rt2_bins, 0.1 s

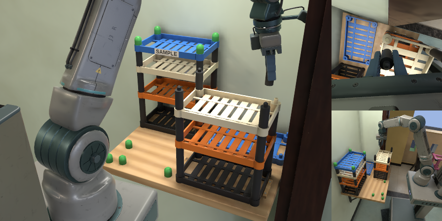R 490 -323 1097, 4 -16 -99, -97 -24 0, 22. Base. Camera -438 -397 1473, 81 33 -47, 37 -93 -3

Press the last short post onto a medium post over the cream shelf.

0 129 125 122 128 128 128 255 128 128 128
